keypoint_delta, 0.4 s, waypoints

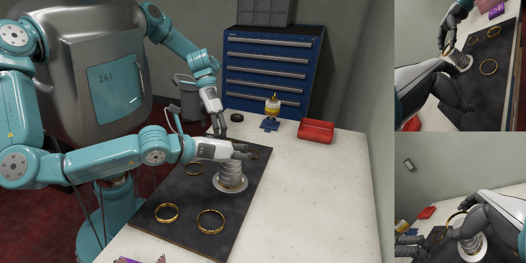R 83 395 600, 46 44 77, 86 -1 -51, 62, tips 15 9 124, 21 82 126, 4 90 125. L 37 438 756, 0 100 0, -44 0 90, 81, tips 15 1 124, 21 -95 125, 4 -95 125. Base. Camera 541, -1 50 86, 100 2 0

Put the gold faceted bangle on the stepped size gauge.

R500500500511500493489500507t500506500i500507500m500496500 L500500500502500496498500504t500500500i500499500m500500500 B500500500
